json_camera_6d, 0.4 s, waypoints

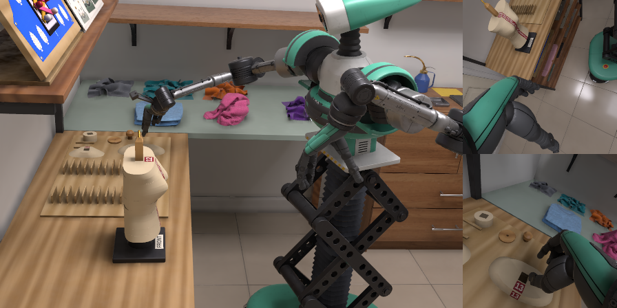R -324 -90 2138, -34 82 46, -17 -53 83, 18, tips 16 24 124, 15 70 125, 7 44 74, -10 40 66, -22 39 59. L 218 55 1245, 25 94 23, 82 -8 -56, 96, tips 15 12 123, 21 -106 124, 4 -106 125, -13 -107 122, -28 -104 102. Base. Camera 910, 6 -91 -41
{"right": {"position": [-0.324, -0.090, 2.138], "rotation": [-0.925, -0.204, -0.319, -0.168, -0.534, 0.829], "gripper": 0.018, "thumb": [0.016, 0.024, 0.124], "index": [0.015, 0.070, 0.125], "middle": [0.007, 0.044, 0.074], "ring": [-0.010, 0.040, 0.066], "little": [-0.022, 0.039, 0.059]}, "left": {"position": [0.218, 0.055, 1.245], "rotation": [0.507, -0.331, 0.796, 0.824, -0.085, -0.560], "gripper": 0.096, "thumb": [0.015, 0.012, 0.123], "index": [0.021, -0.106, 0.124], "middle": [0.004, -0.106, 0.125], "ring": [-0.013, -0.107, 0.122], "little": [-0.028, -0.104, 0.102]}, "base": [0.000, 0.000, 0.000]}

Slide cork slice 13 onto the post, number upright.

{"right": {"position": [-0.333, -0.077, 2.164], "rotation": [-0.941, -0.252, -0.228, -0.080, -0.487, 0.869], "gripper": 0.018, "thumb": [0.015, 0.023, 0.124], "index": [0.015, 0.070, 0.125], "middle": [0.007, 0.043, 0.074], "ring": [-0.010, 0.040, 0.066], "little": [-0.021, 0.040, 0.059]}, "left": {"position": [0.218, 0.055, 1.245], "rotation": [0.507, -0.332, 0.796, 0.824, -0.085, -0.560], "gripper": 0.096, "thumb": [0.015, 0.012, 0.123], "index": [0.021, -0.106, 0.124], "middle": [0.004, -0.106, 0.125], "ring": [-0.013, -0.107, 0.122], "little": [-0.028, -0.104, 0.102]}, "base": [0.000, 0.000, 0.000]}
